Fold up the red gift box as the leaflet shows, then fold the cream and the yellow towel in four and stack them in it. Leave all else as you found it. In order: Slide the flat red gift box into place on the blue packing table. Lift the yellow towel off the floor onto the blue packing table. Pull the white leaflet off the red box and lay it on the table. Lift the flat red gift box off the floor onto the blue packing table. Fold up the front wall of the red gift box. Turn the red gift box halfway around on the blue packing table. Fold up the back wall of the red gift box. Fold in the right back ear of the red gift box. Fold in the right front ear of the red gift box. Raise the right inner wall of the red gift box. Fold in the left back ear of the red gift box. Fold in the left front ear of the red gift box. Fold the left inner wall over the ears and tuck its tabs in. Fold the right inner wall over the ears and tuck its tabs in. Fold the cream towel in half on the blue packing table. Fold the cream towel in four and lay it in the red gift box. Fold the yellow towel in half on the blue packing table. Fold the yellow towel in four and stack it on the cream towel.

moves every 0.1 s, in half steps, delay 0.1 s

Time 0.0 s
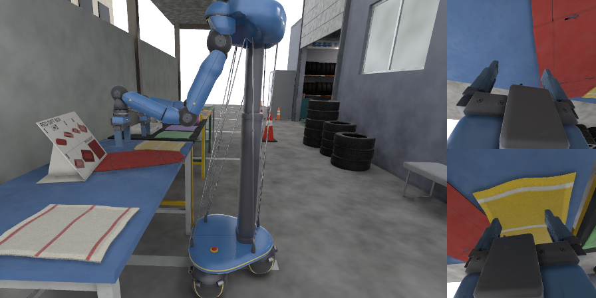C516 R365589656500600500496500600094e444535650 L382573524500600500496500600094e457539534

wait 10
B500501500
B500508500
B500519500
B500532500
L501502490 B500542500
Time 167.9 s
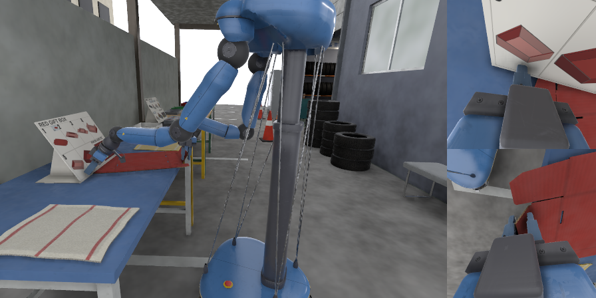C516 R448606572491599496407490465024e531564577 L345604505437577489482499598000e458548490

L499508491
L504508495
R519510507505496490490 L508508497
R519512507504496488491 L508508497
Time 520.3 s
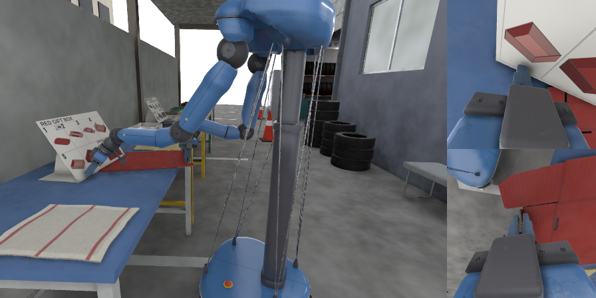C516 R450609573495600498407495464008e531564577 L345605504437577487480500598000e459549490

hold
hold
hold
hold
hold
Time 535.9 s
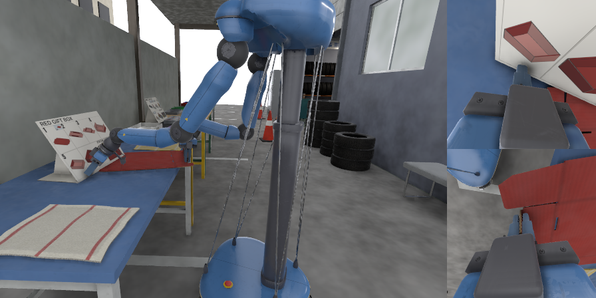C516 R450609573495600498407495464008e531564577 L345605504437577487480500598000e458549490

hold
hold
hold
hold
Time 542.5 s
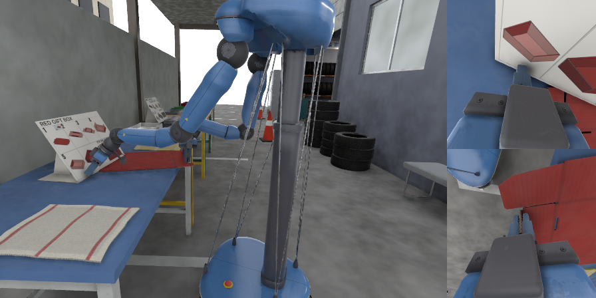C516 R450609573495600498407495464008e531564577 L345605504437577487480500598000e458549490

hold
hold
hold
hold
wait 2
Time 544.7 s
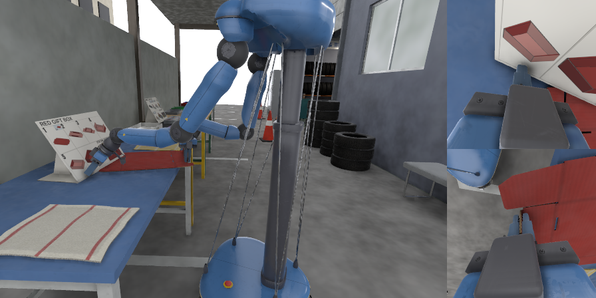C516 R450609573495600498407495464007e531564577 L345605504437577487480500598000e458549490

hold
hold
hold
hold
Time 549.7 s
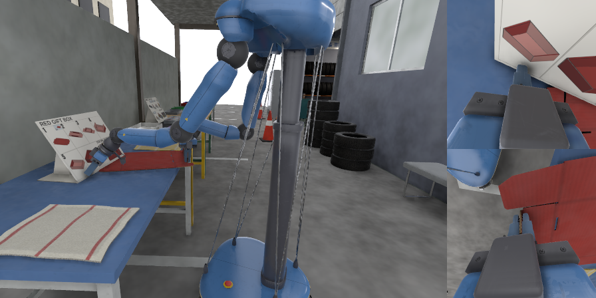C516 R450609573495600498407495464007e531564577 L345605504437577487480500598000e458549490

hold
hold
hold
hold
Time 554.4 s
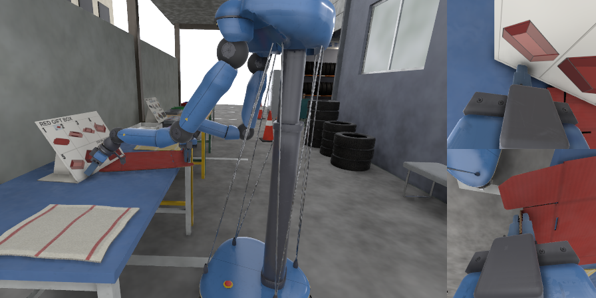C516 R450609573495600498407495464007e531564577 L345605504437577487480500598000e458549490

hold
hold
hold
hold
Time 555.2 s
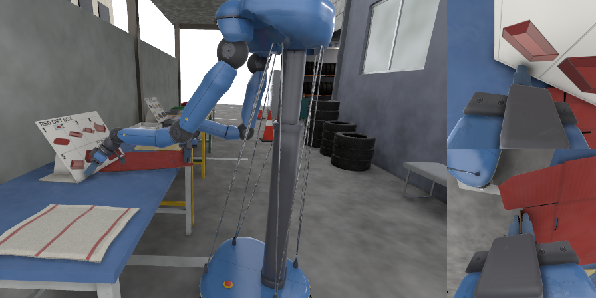C516 R450609573495600498407495464007e531564577 L345605504437577487480500598000e458549490

hold
hold
hold
hold
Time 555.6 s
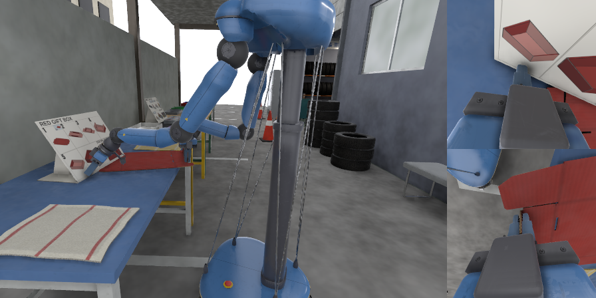C516 R450609573495600498407495464007e531564577 L345605504437577487480500598000e458549490

hold
hold
hold
hold
hold
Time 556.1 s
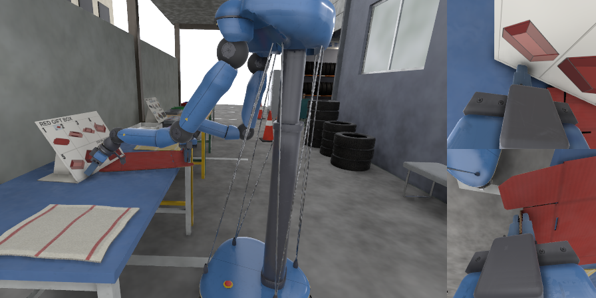C516 R450609573495600498407495464007e531564577 L345605504437577487480500598000e458549490

hold
hold
hold
hold
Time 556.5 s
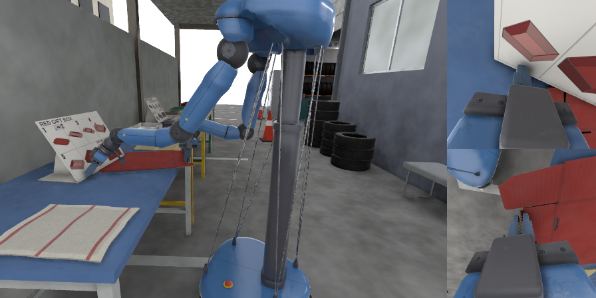C516 R450609573495600498407495464007e531564577 L345605504437577487480500598000e458549490

hold
hold
hold
hold
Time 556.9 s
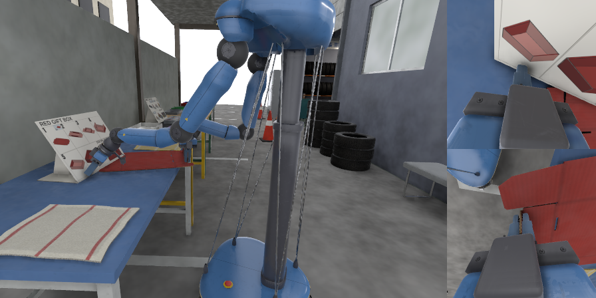C516 R450609573495600498407495464007e531564577 L345605504437577487480500598000e458549490

hold
hold
hold
hold
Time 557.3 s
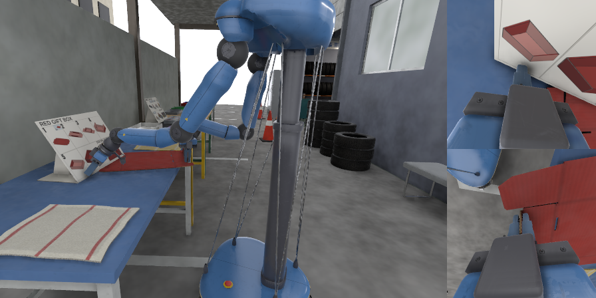C516 R450609573495600498407495464007e531564577 L345605504437577487480500598000e458549490

hold
hold
hold
hold
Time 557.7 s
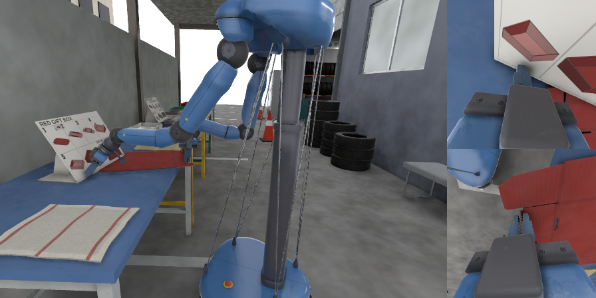C516 R450609573495600498407495464007e531564577 L345605504437577487480500598000e458549490

hold
hold
hold
hold
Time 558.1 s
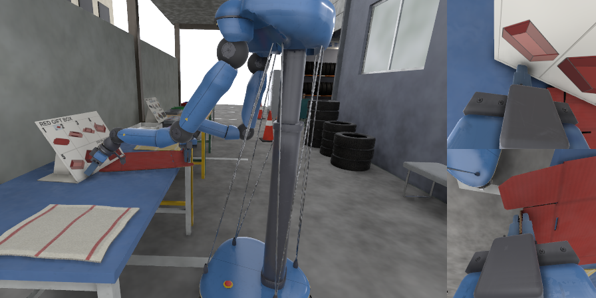C516 R450609573495600498407495464007e531564577 L345605504437577487480500598000e458549490

hold
hold
hold
hold
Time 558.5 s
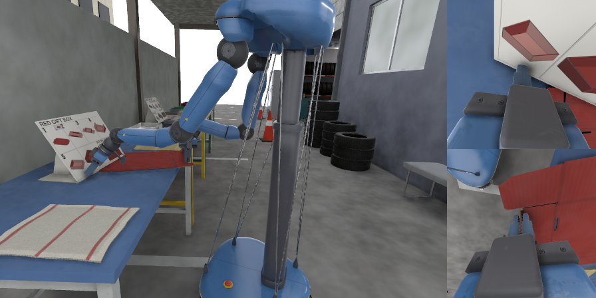C516 R450609573495600498407495464007e531564577 L345605504437577487480500598000e458549490

hold
hold
hold
hold
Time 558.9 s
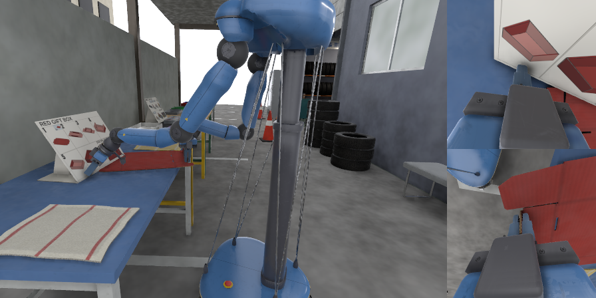C516 R450609573495600498407495464007e531564577 L345605504437577487480500598000e458549490

hold
hold
hold
hold
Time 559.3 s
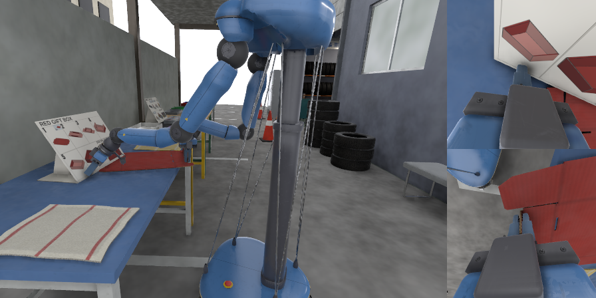C516 R450609573495600498407495464007e531564577 L345605504437577487480500598000e458549490

hold
hold
hold
hold
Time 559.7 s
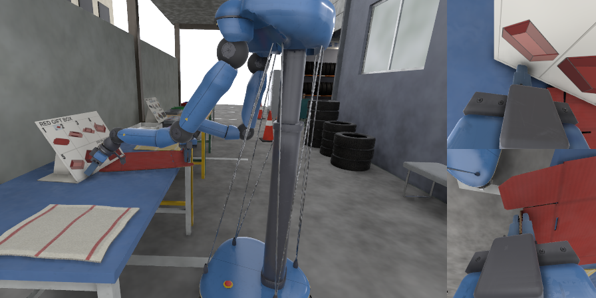C516 R450609573495600498407495464007e531564577 L345605504437577487480500598000e458549490

hold
hold
hold
hold
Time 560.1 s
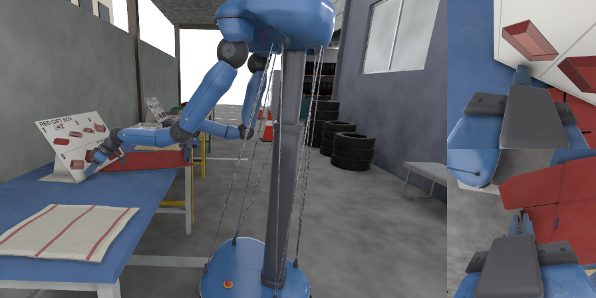C516 R450609573495600498407495464007e531564577 L345605504437577487480500598000e458549490

hold
hold
hold
hold
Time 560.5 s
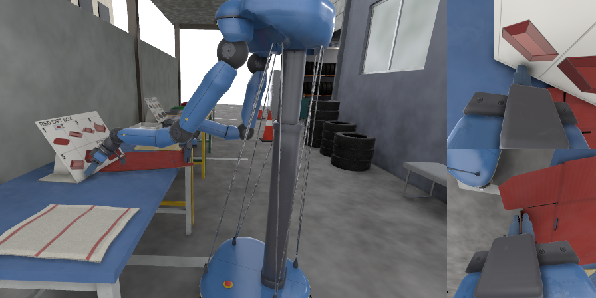C516 R450609573495600498407495464007e531564577 L345605504437577487480500598000e458549490

hold
hold
hold
hold
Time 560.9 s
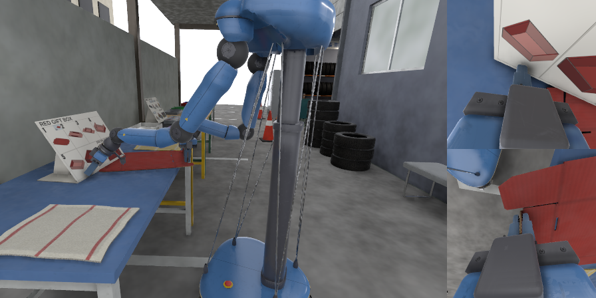C516 R450609573495600498407495464007e531564577 L345605504437577487480500598000e458549490

hold
hold
hold
hold
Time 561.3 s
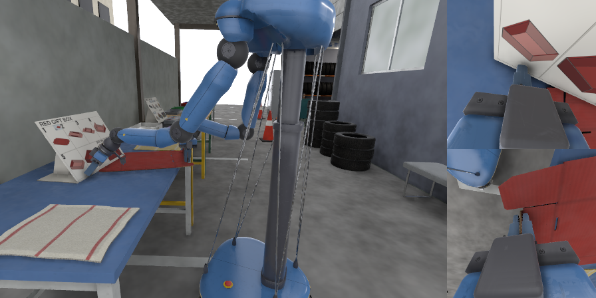C516 R450609573495600498407495464007e531564577 L345605504437577487480500598000e458549490

hold
hold
hold
hold
hold
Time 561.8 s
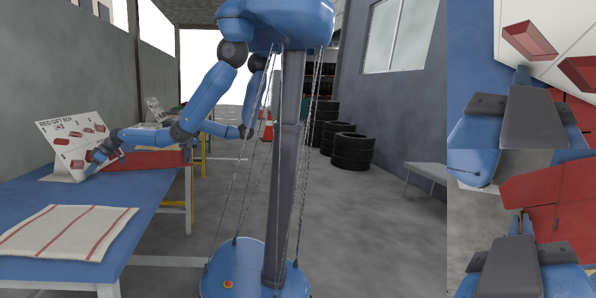C516 R450609573495600498407495464007e531564577 L345605504437577487480500598000e458549490

hold
hold
hold
hold
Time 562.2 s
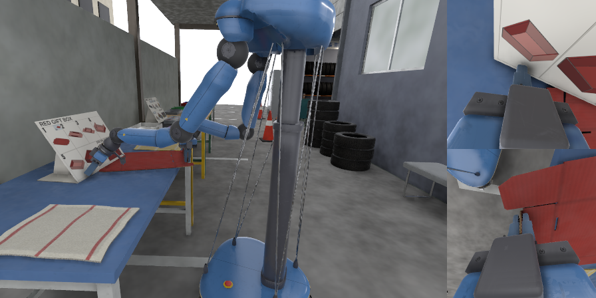C516 R450609573495600498407495464007e531564577 L345605504437577487480500598000e458549490

hold
hold
hold
hold
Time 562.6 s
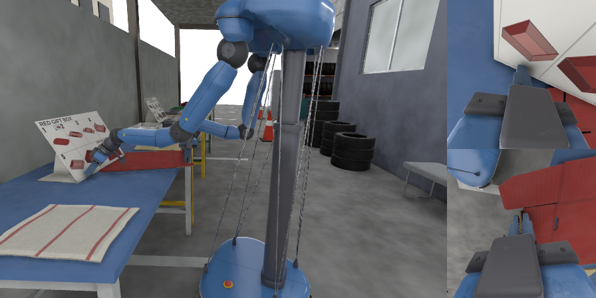C516 R450609573495600498407495464007e531564577 L345605504437577487480500598000e458549490

hold
hold
hold
hold
hold
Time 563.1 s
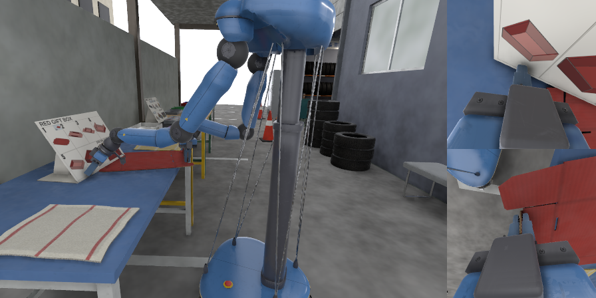C516 R450609573495600498407495464007e531564577 L345605504437577487480500598000e458549490

hold
hold
hold
hold
hold
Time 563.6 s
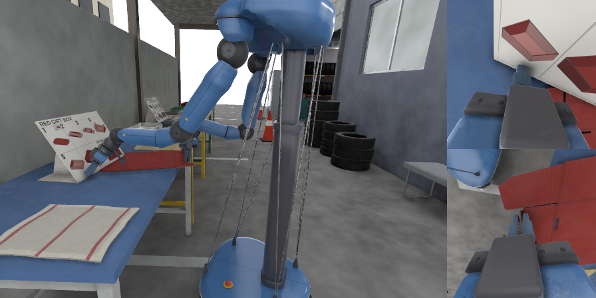C516 R450609573495600498407495464007e531564577 L345605504437577487480500598000e458549490

hold
hold
hold
hold
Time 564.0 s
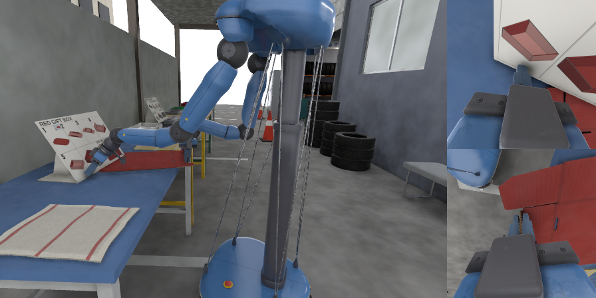C516 R450609573495600498407495464007e531564577 L345605504437577487480500598000e458549490

hold
hold
hold
hold
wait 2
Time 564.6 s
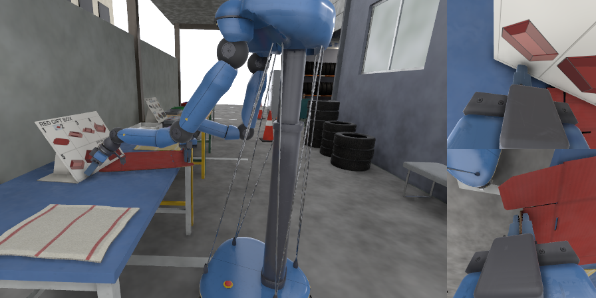C516 R450609573495600498407495464007e531564577 L345605504437577487480500598000e458549490

hold
hold
hold
hold
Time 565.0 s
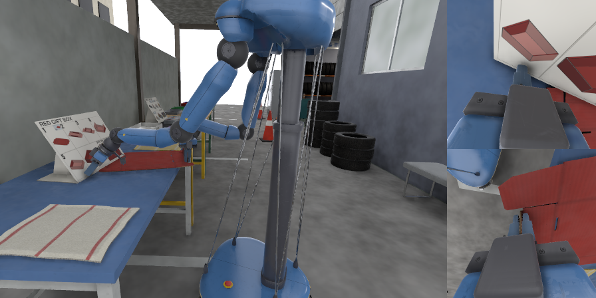C516 R450609573495600498407495464007e531564577 L345605504437577487480500598000e458549490

hold
hold
hold
hold
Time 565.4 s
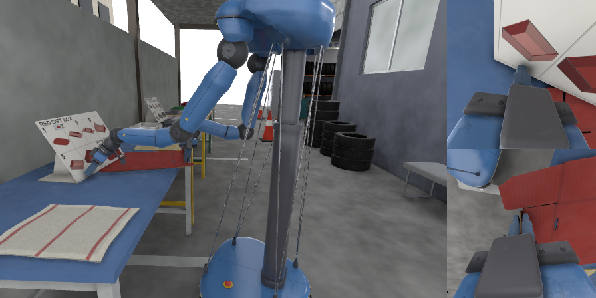C516 R450609573495600498407495464007e531564577 L345605504437577487480500598000e458549490

hold
hold
hold
hold
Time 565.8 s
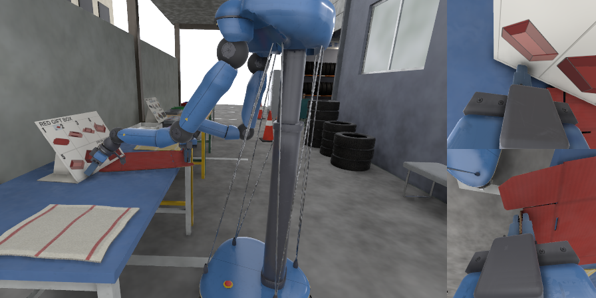C516 R450609573495600498407495464007e531564577 L345605504437577487480500598000e458549490

hold
hold
hold
hold
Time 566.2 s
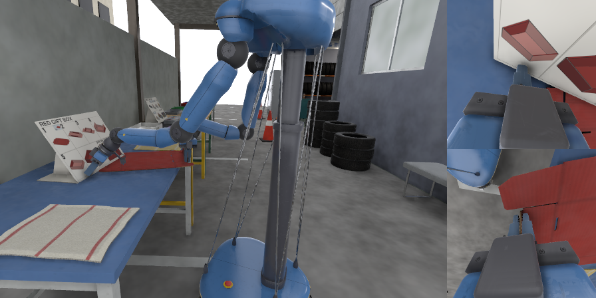C516 R450609573495600498407495464007e531564577 L345605504437577487480500598000e458549490

hold
hold
hold
hold
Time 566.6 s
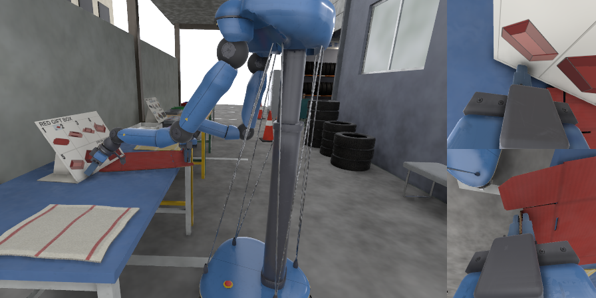C516 R450609573495600498407495464007e531564577 L345605504437577487480500598000e458549490

hold
hold
hold
hold
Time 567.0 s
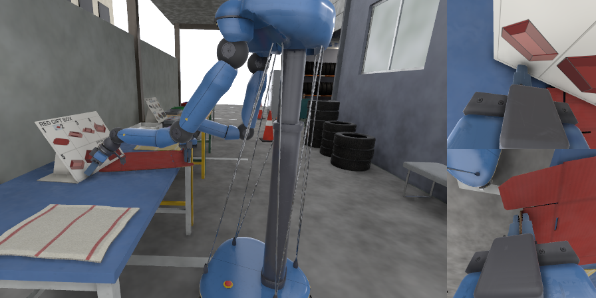C516 R450609573495600498407495464007e531564577 L345605504437577487480500598000e458549490

hold
hold
hold
hold
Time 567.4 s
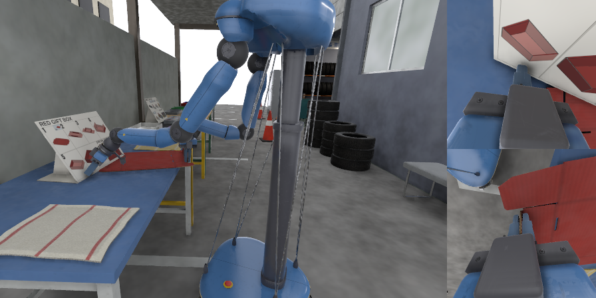C516 R450609573495600498407495464007e531564577 L345605504437577487480500598000e458549490

hold
hold
hold
hold
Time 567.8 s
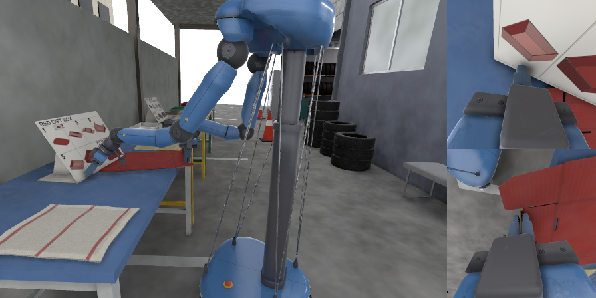C516 R450609573495600498407495464007e531564577 L345605504437577487480500598000e458549490

hold
hold
hold
hold
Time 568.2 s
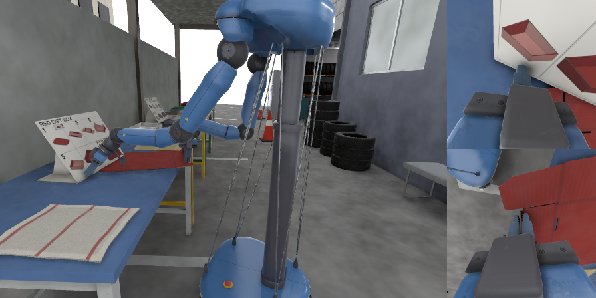C516 R450609573495600498407495464007e531564577 L345605504437577487480500598000e458549490

hold
hold
hold
hold
